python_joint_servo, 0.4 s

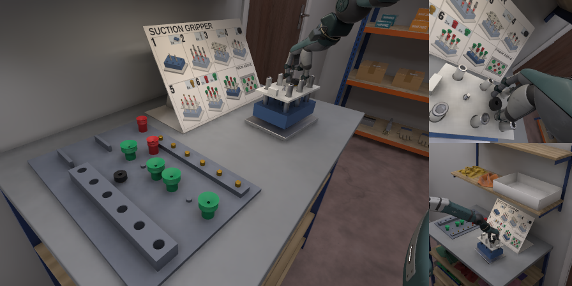R joints 23 10 111 23 0, 556 -195 136, 0 0 -100, 92 -39 0, 9, tips 1 29 125, 30 62 126, 7 45 69. Torso joints 480. Base. Camera 224 507 365, 57 -62 -54, -71 -70 5
arm.servo_j([0.403, 0.172, 1.930, 0.393, -0.004])
arm.gripper.move(0.009)
arm.move_thumb(0.001, 0.029, 0.125)
arm.move_index(0.030, 0.062, 0.126)
arm.move_middle(0.007, 0.045, 0.069)
torso.move(0.480)
base.move(0.000, 0.000, 0.000)

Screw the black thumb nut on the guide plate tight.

arm.servo_j([0.404, 0.172, 1.930, 0.393, -0.005])
arm.gripper.move(0.000)
arm.move_thumb(0.017, 0.044, 0.123)
arm.move_index(0.022, 0.045, 0.121)
